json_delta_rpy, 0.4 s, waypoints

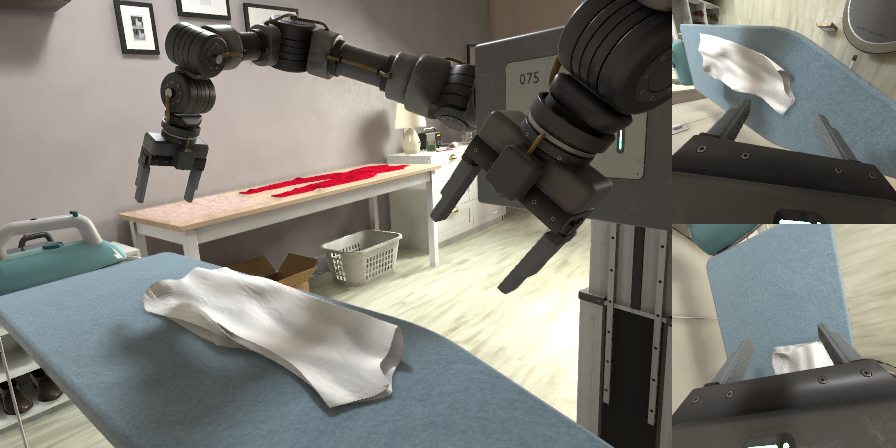R 595 -546 1151, 27 -37 -89, -95 -27 -17, 90. L 417 103 1139, 16 -59 -79, -13 79 -61, 89. Camera 760 441 1275, -47 -86 -22, -86 50 -8

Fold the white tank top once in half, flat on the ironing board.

{"done": true}
